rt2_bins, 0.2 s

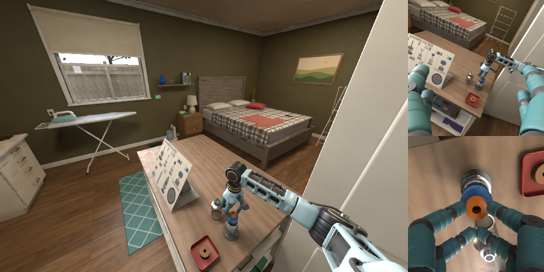R 470 -339 942, 0 0 -100, 2 100 0, 22, tips 18 -18 131, 19 20 131, -19 7 127, -19 -7 127. L 379 183 1380, 41 -87 -27, -83 -48 28, 112, tips 19 66 131, 19 -66 131, -19 -66 131, -19 66 131. Base. Camera 136 -39 1517, 82 -39 -42, -43 -90 0

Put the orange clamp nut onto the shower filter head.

0 125 123 127 127 127 42 240 128 130 128 128 124 127 128 125 127 128 131 127 128 128 128 128 128 128 0 128 128 128 128 128 128 128 128 128 128 128 128 128 128 128
